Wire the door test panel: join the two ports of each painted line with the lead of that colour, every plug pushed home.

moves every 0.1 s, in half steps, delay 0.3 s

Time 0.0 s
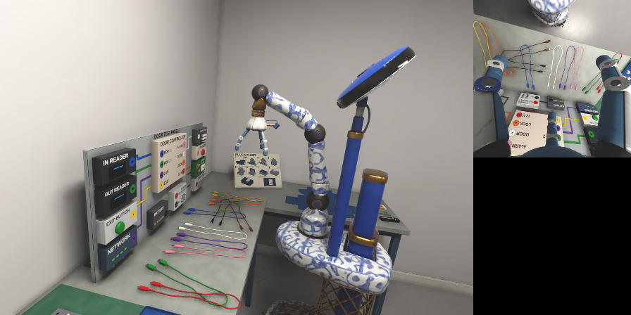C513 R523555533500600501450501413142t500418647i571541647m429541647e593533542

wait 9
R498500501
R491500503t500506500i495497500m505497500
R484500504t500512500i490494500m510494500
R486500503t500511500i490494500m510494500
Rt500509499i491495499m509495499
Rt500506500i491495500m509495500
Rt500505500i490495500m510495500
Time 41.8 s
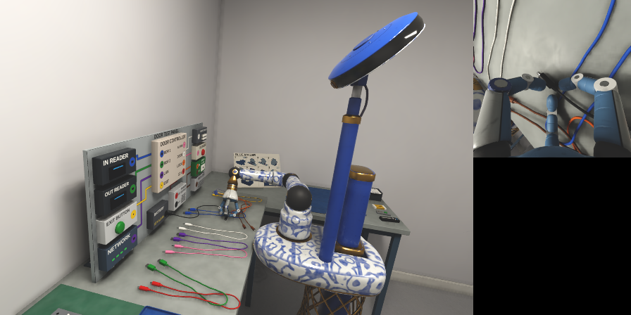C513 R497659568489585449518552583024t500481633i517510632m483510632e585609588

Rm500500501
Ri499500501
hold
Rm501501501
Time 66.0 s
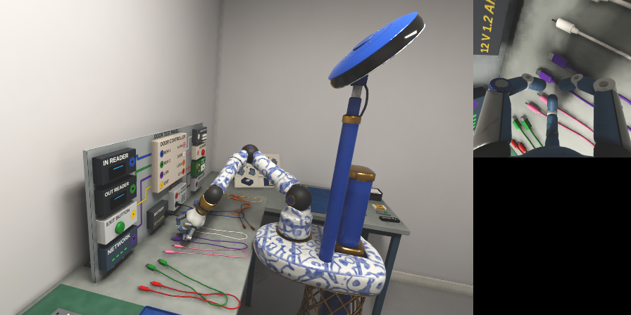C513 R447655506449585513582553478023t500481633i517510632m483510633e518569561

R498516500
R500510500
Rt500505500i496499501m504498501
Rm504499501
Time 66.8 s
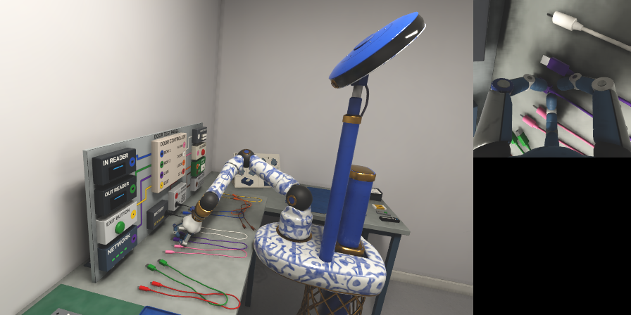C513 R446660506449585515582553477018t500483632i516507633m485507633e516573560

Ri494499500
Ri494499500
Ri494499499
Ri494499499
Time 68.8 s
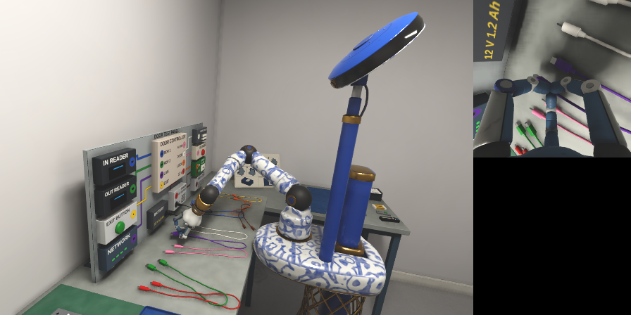C513 R445652507449585515582553477003t500489630i506501633m489504632e518567560

Ri486494489m513495491
R502492498t500506497i485494488m514494491
R506478496t500507496i484493487m515494490e508494504
R509458483500502502500i483493486m515493489
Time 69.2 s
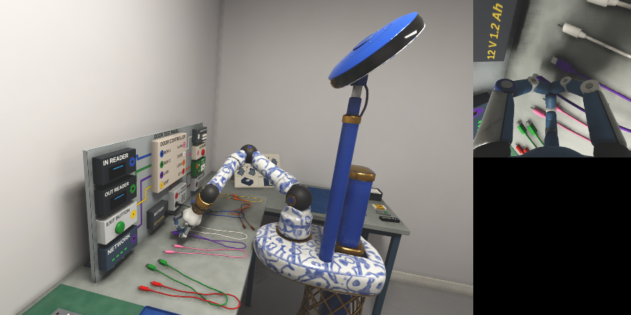C513 R445652507449585515582553477003t500489630i505501633m489504632e518567560

R508438466500506506500t500508495i482493485m516493488
R501432440500508508500t500509494i482492484m517493487
R488444421501512510500i481492483
R475462409503514514500t500510493i480491482m518492485e443490419
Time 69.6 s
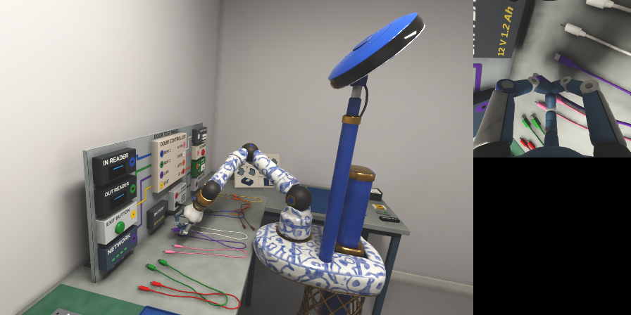C513 R447645504448584515581554476002t500489631i505500634m489504633e520565560

R467482404503516516500m519492485e433508408
R459504404503516516500t500511493i479490481m519491484e430520400
R453520408505514516500t500512492i479490480m520491483e434532395
R446526425505512514500i478490479m521491482
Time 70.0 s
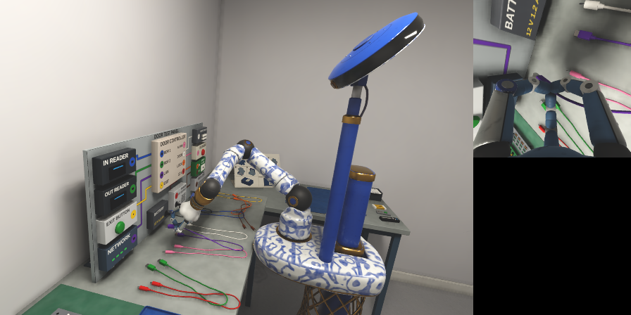C513 R442634484442578522572562468002t500490631i505501634m489504633e509560542

R439528447503510512500t500513491i477489478
R446524473500506508500t500513490i477489477m522490480
R460514492t500514490i476488476m523489480
R476504503t500514489i476488475m523489479
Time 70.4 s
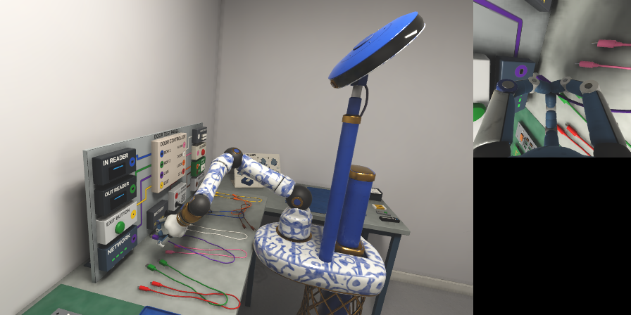C513 R430639468437572530562569463002t500490631i505501634m489504633e497567521

R490500505
Ri475488475
hold
hold
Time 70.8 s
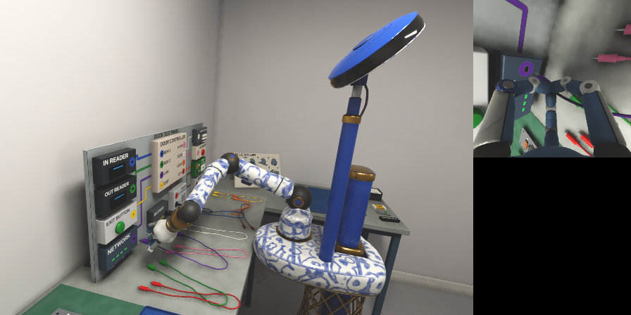C513 R425641467437571530561570463002t500490631i505501634m489504633e495570518

hold
hold
Rt500515489
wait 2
Ri475488474m524489478
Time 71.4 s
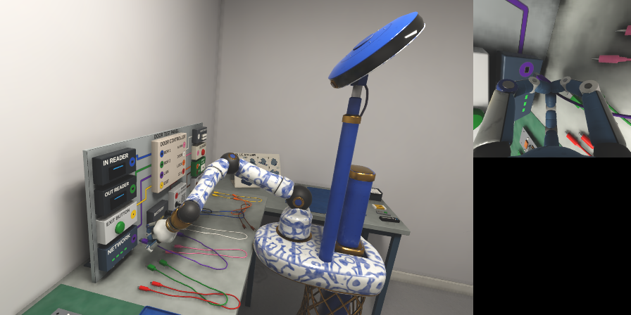C513 R424641467436571530561570463002t500490632i505501635m489504633e495570519

R504500500
R518498495
R534498492500496500500t500515488
R552496493500480498500
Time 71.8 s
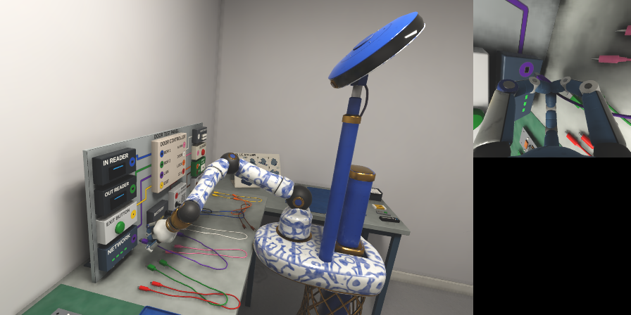C513 R425641467436571530561570463001t500490632i505501635m490504634e495570519

R564496494500462496500e525474559
R564496498500448494500e534476576
R558494501500442494500e543476584
R554494503500440492500e547480584
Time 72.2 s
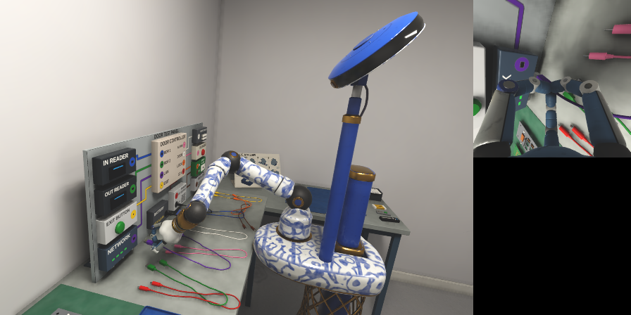C513 R433640466434571524565570469001t500490632i505501635m490504634e499566525

R550494503500440492500
R546496505500440494500
R544498508502438494500
R542498508502438494500
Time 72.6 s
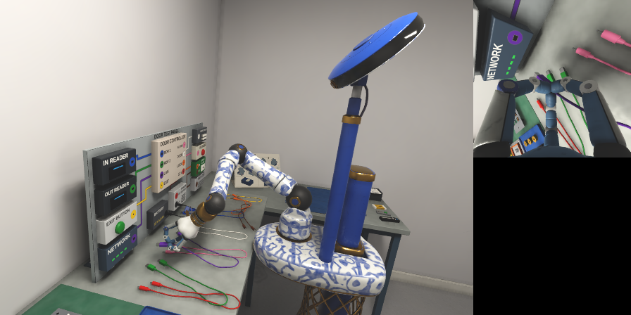C513 R446639465433574496574567500001t500490632i505501635m490504634e508561542

R542500508502438494500e553490549
R542504508502438494500
R540506508502440496500
R538508508504440498500e528510533
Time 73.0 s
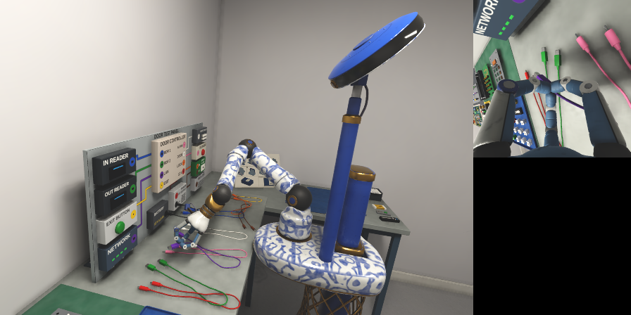C513 R456640466445577470569563534001t500490632i505501635m490504634e520558555

R536510508504438498500e513554549
R538514506504438498500e501586556
R538518502504438498500
R540524498504438498500
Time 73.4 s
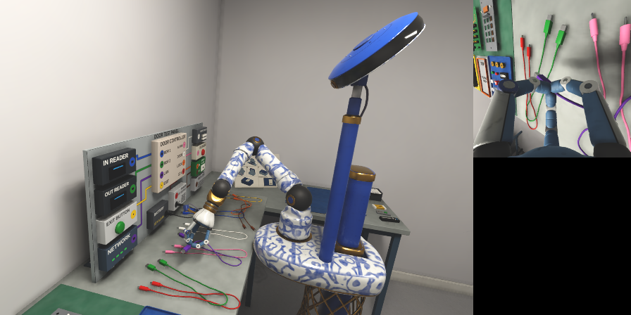C513 R466641467464580452549560564001t500490632i505501635m490504634e526560562

R538530496504440498500
R536536490506440500500
R531540484506440502500
R527542480504446502500
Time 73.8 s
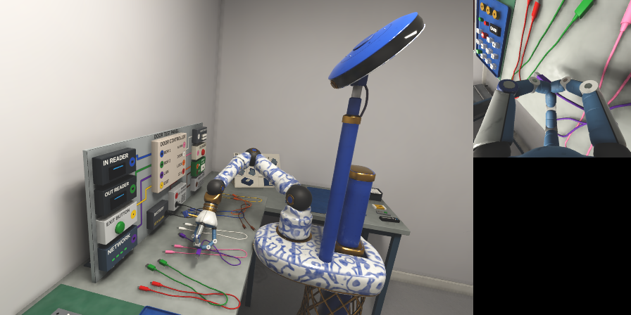C513 R475646467490582444516557581001t500490632i505501635m490504634e523579569

R521540479504456500500
R513532479504476500500
R507524482502492502500i475488475
Rt500509492i484493483m516493485
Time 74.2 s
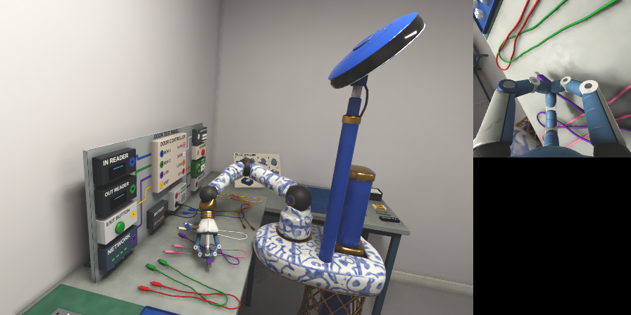C513 R482655464512584447481554582001t500490632i505501635m490504634e515590565

R502502498500500500500t500498499i500502494m503500495
Rt500491501i510508498m494505499
Rt500490502i512509499m493506500
Rt500491502i512509500m492507501
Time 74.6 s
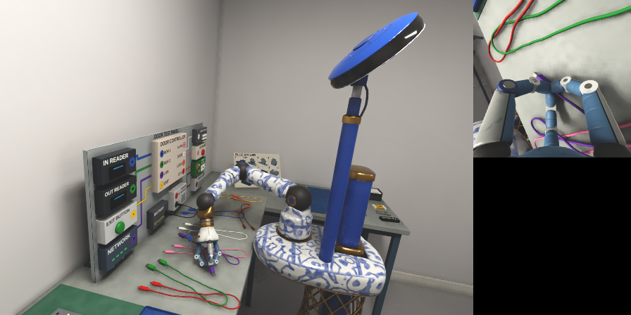C513 R483659461515585450475553581002t500490632i505501634m490504634e512591563

Rt500497500i506504500m496503500
Ri501501500m499501500
R500498500
R500494502
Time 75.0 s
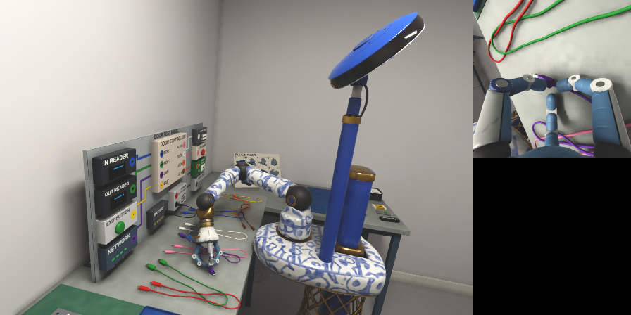C513 R483659461515585450475553581023t500481633i517510632m483510633e512591562

R498490506
R497482510
R495476514
R495468520
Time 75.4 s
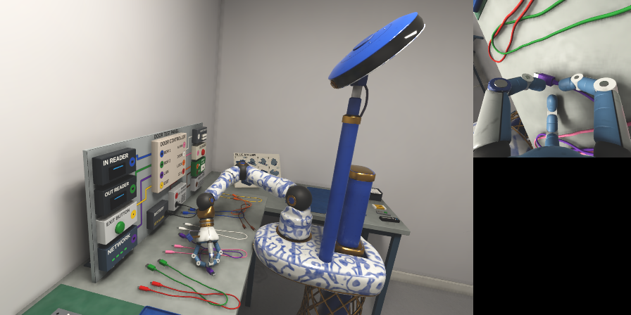C513 R483658461515585450475553581023t500481632i517510632m483510632e513591563

R493464522
R493466520
R495472516
R498484508
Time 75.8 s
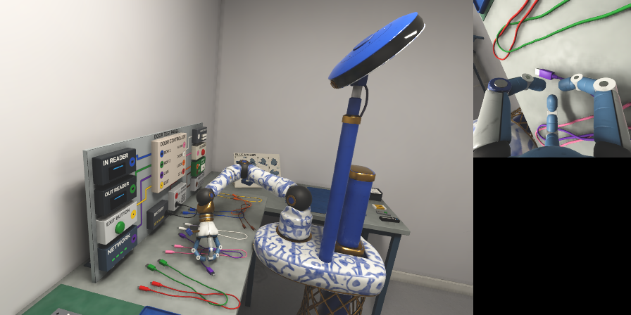C513 R482652465515585450475552581023t500481632i517510632m483510632e516588565

R498494502
hold
hold
R500486500498498500500
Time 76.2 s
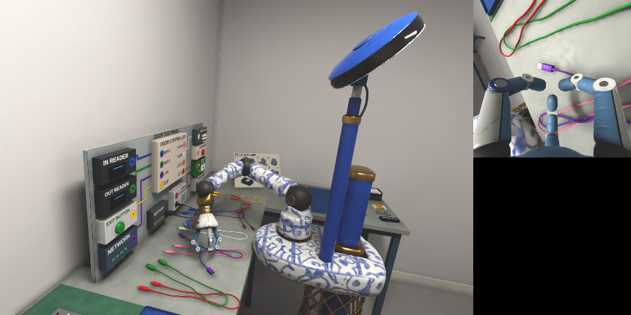C513 R481648468515585450475552581023t500481632i517510632m483510632e517586566

R498470498498492500500
R494466494500474500500
R489474491500458500500
R489500491500452500500
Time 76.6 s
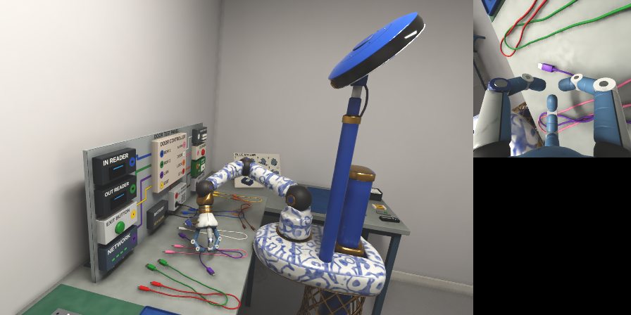C513 R481645468516585449474553581023t500481632i517510632m483510632e517586566

R494526492500456500500
R498532494500472498500
R498526496500486500500
R500514500
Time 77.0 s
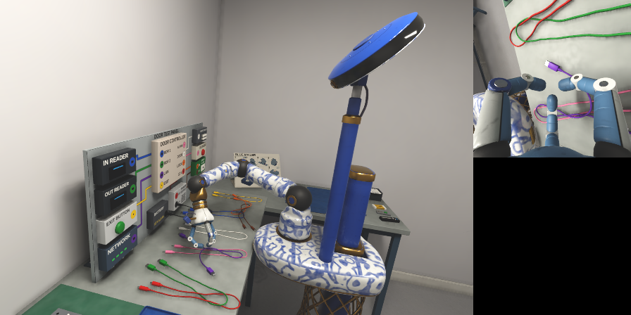C513 R479643466530585456451553570023t500481632i517510632m483510632e509589558

hold
R500500500500500500500
hold
hold
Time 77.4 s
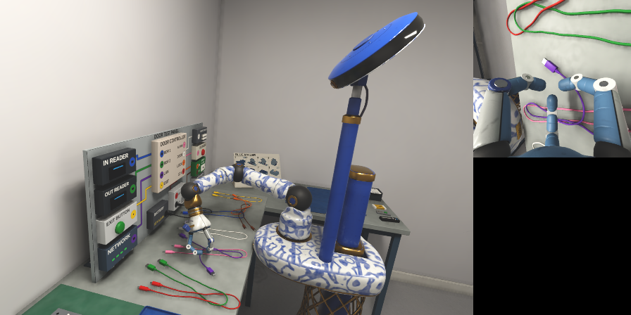C513 R479647466534585459445553564023t500481632i517510632m483510632e507592556

R504510492500498500500
R507522484500496500500
R509532475500492500500e485524483
R511538473502490500500
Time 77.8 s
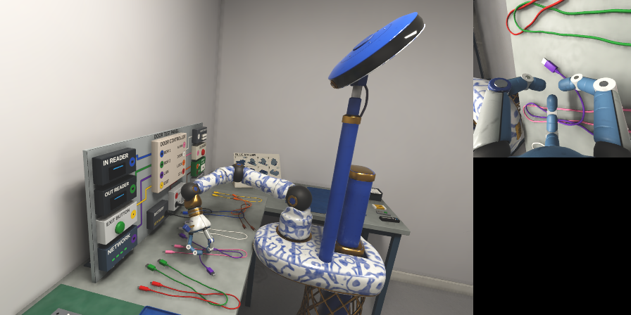C513 R479647466535585459445553564023t500481632i517510632m483510632e507592556

R509536479
R505530488500498500500
R502520496
R500514498
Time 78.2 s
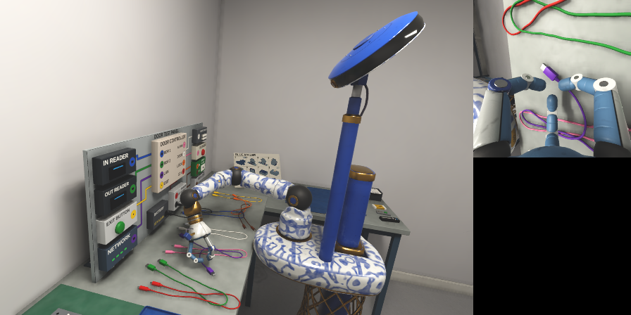C513 R481655461537585462441553561023t500481632i517510632m483510632e503597551

hold
hold
hold
R500500502500498502500
